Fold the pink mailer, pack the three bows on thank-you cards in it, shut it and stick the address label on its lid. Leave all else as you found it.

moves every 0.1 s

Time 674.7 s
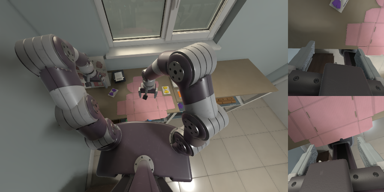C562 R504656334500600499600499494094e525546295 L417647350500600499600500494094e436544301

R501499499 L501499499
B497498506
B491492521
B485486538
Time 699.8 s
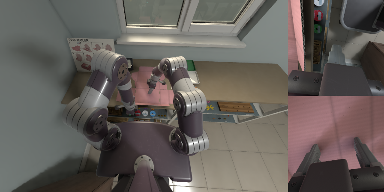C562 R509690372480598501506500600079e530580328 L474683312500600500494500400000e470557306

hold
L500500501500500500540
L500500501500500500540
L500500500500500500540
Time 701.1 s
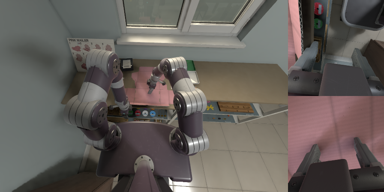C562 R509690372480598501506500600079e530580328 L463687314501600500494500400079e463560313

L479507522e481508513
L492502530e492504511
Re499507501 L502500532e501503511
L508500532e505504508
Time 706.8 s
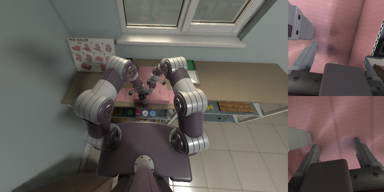C562 R509689372480598501506500600079e530580328 L500689346526597500494502400085e473572318

L499511498
hold
hold
R504491499500505500460
R510483498499512499460 L499513497
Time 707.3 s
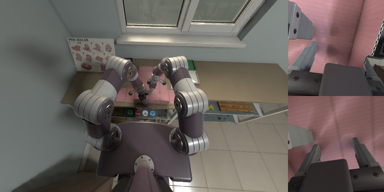C562 R511686371480598501511501599059e531579327 L500689346526597501494502400085e473572317

R518485502500521499460
R525495502498528498460
R529499504497531497465
R529500505496531497500
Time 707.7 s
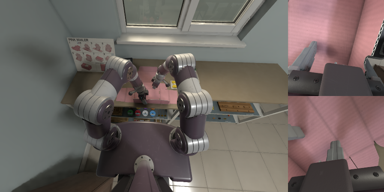C562 R521684372485599505550503586000e535574326 L500689346526597501494502400085e473572318

R529500504496531497500
R529499504497531497500
R529499504497531496500
R529500504496531496500
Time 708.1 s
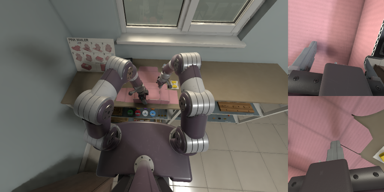C562 R534684373492600505584504554000e540573326 L500689346526597501494502400085e473572318

R529500504496531497500
R529500504496531497500
R528500504496530497500
R527502504497528497500
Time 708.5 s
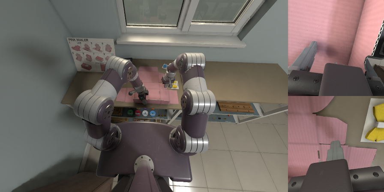C562 R547684375497600502599502511000e546574327 L500689346526597501494502400085e473572318

R525510503498521497500
R521516503498513498500
R512513502499506499500
hold
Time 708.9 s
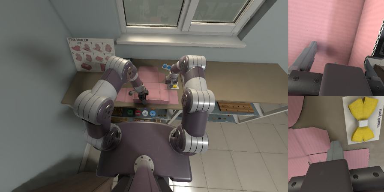C562 R554689375500600500600500493000e550579330 L500689346526597501494502400085e472572317

R500500500
hold
hold
hold
R499501502
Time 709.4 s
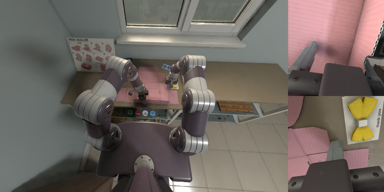C562 R554689375500600500600500494000e550579330 L500689346526597501494502400085e473572318

hold
hold
hold
R500501502
R501501504
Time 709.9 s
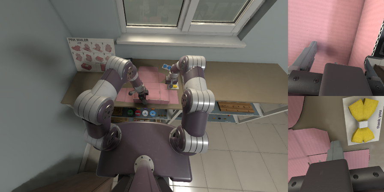C562 R554689376500600500600500494000e550579330 L500689346526597501494502400085e473572318

R503501505
R503501504
R502502504
R501502503
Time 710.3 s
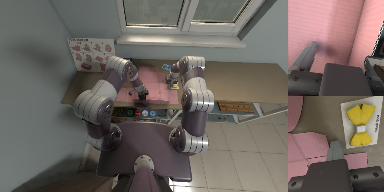C562 R555689377500600500600500494000e551581331 L500689346526597501494502400085e473572318

R501503502
R500504501
R499504501
R500500501
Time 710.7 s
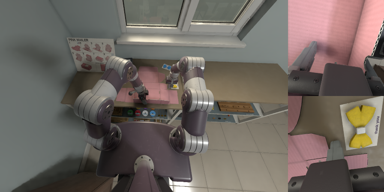C562 R556690378500600500600500494000e551582332 L500689346526597501494502400085e473572318

R499500501
hold
R499500500
hold
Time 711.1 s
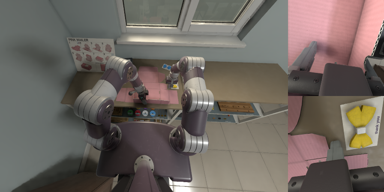C562 R556690378500600500600500494000e551582331 L500689346526597501494502400085e473572318

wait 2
R499500501
R498500501
R497499501
R497500500
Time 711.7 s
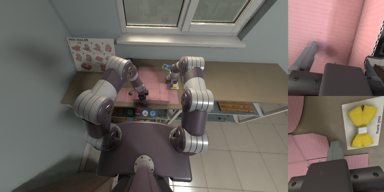C562 R555690378500600500600500494000e551582331 L500689346526597501494502400085e473572318

R497500500
R497500501
R497500501
R497500501
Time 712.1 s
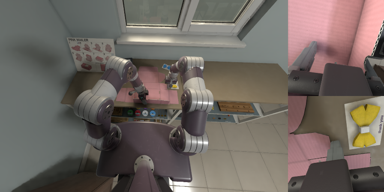C562 R554690378500600500600500494000e550582331 L500689346526597501494502400085e473572318

R497500501
R497500501
R500500501
hold
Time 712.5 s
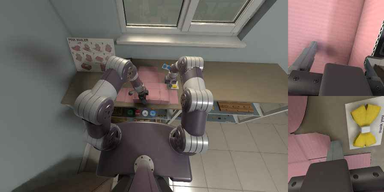C562 R553690378500600500600500494000e550582331 L500689346526597501494502400085e472572318

hold
R499501500
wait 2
R498501500
R497500500
R497498499
R497495499
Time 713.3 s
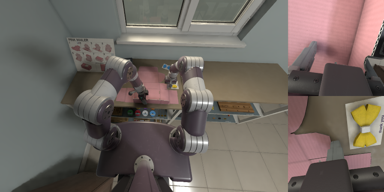C562 R553690378500600501600500494000e549581331 L500689346526597501494502400085e472572317

R497493499
R496491499
R495490499
R496492499
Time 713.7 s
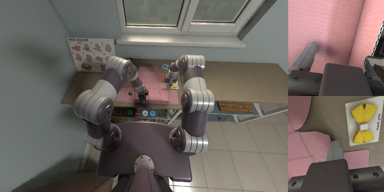C562 R553686378501600501600500493000e549578330 L500689346526597501494502400085e472572317

R499502499
R503512499
R503514499
R501511500
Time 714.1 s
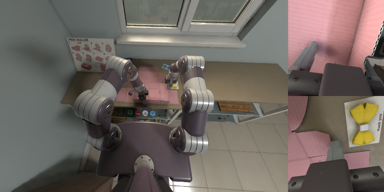C562 R554689377500600500600500494000e550581331 L500689346526597501494502400085e473572317

R498505501
R497501501
R497497501
R496493501500500502500
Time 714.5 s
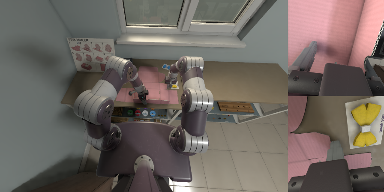C562 R553690378500600500600500494000e549581331 L500689346526597501494502400085e472572318

R495489501500500504500
R494487501500500506500
R491484501500500508500
R487482501500500509500
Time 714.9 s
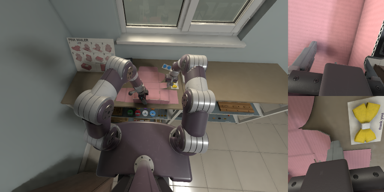C562 R551684378492600500599508494000e551578329 L500689346526597501494502400085e472572318

R483482501500500508500
R478484502500500506500
R470489502500500504500
R464494502
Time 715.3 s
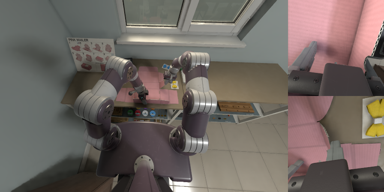C562 R543677378483599501598517494000e549573328 L500689346526597501494502400085e472572318

R462502503
R462510503 L499513497
R467519502
R474524502
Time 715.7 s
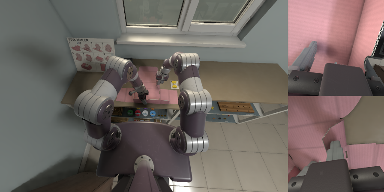C562 R528681379483599501598517494000e540576329 L500689346526597501494502400085e473572318

R483524501
R491519501
R497512501
R499507500
